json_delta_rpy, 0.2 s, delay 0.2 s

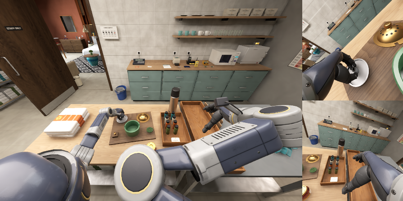R 483 -87 1281, 18 37 -91, 98 -6 17, 96, tips 15 -12 123, 21 106 124, 4 106 125, -13 107 122, -28 104 102. L 611 502 937, 11 2 -99, -98 -16 -11, 15, tips 15 -32 125, 23 -63 125, 7 -60 126, -10 -40 66, -21 -39 59. Base. Camera 115 33 1613, 75 28 -61, 35 -94 0

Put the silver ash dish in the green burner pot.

{"left": {"grip": 0.00, "thumb": {"thumb_x": 1.0, "thumb_y": -6.5, "thumb_z": -2.4}, "index": {"index_x": -0.2, "index_y": 0.5, "index_z": -1.0}, "middle": {"middle_x": -0.9, "middle_y": 0.1, "middle_z": -1.6}, "ring": {"ring_x": 0.0, "ring_y": 0.1, "ring_z": -2.2}, "little": {"little_x": 0.7, "little_y": 0.1, "little_z": -1.5}}}
